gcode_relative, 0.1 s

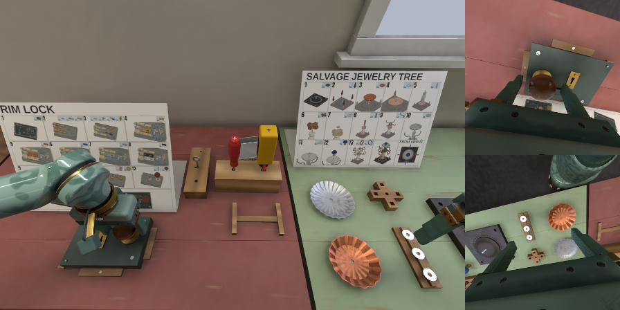R 298 -370 220, 0 0 -100, 0 100 0, 110. L 372 255 71, 0 1 -100, 1 100 1, 76. Base. Head 0 48. Camera 163 0 565, 67 0 -74, 0 -100 0

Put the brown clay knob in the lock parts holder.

T2 G91 G1 X0.0 Y0.0 Z0.0 A0.0 B-0.2 C0.0 S36.3
